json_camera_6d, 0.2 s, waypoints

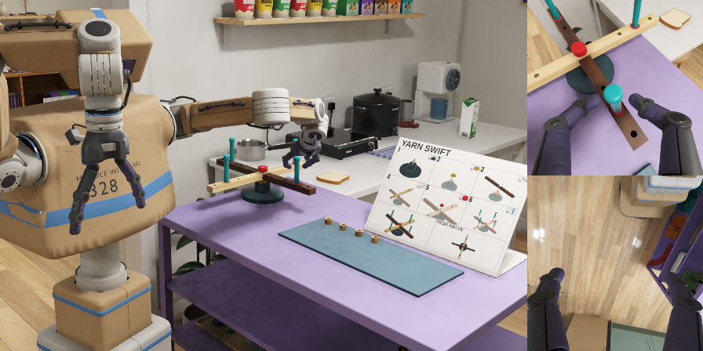R -263 64 1046, -2 95 30, 55 -24 80, 126, tips 0 -74 146, 0 74 147. L 108 -32 1951, -18 46 87, 98 -3 22, 35, tips 0 26 146, 0 -25 146. Base. Camera 705, 1 -95 -30
{"right": {"position": [-0.263, 0.064, 1.046], "rotation": [-0.833, -0.179, 0.523, 0.553, -0.243, 0.797], "gripper": 0.126, "thumb": [0.000, -0.074, 0.146], "index": [0.000, 0.074, 0.147]}, "left": {"position": [0.108, -0.032, 1.951], "rotation": [-0.124, -0.888, 0.443, 0.976, -0.027, 0.218], "gripper": 0.035, "thumb": [0.000, 0.026, 0.146], "index": [0.000, -0.025, 0.146]}, "base": [0.000, 0.000, 0.000]}

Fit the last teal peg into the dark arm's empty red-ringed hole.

{"right": {"position": [-0.262, 0.064, 1.046], "rotation": [-0.833, -0.178, 0.523, 0.553, -0.243, 0.797], "gripper": 0.126, "thumb": [0.000, -0.074, 0.146], "index": [0.000, 0.074, 0.147]}, "left": {"position": [0.115, -0.051, 1.915], "rotation": [-0.123, -0.891, 0.437, 0.976, -0.029, 0.217], "gripper": 0.037, "thumb": [0.000, 0.029, 0.146], "index": [0.000, -0.029, 0.146]}, "base": [-0.001, 0.000, 0.000]}
